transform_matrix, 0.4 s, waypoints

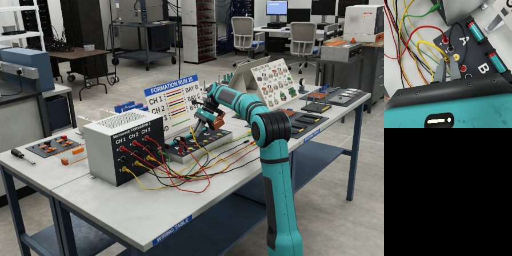R 673 -343 121, 28 49 -83, 88 -47 2, 11. Camera -305 1071 795, 54 -77 -35, -83 -56 -5
matrix: 0.379 0.883 0.277 0.673 0.733 -0.469 0.492 -0.343 0.565 0.017 -0.825 0.121; gripper: 0.011

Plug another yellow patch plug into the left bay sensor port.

matrix: 0.367 0.871 0.328 0.698 0.651 -0.492 0.577 -0.344 0.664 0.001 -0.748 0.088; gripper: 0.000
